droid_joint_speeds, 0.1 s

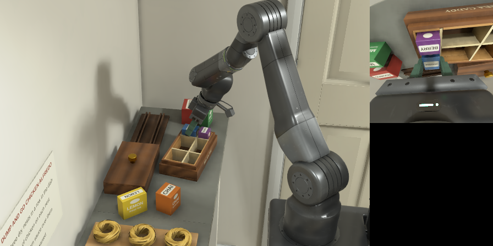R joints 45 42 86 26 33 -54, 452 -403 73, 41 -7 -91, 18 98 0, 39. Torso joints 511. Base. Camera 236 1139 1051, 13 -84 -52, -99 -16 0

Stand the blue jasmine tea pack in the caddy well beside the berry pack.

[0.01, 0.00, 0.00, 0.01, 0.01, -0.01, 0.55, 0.000, 0.000, 0.000, 0.00]
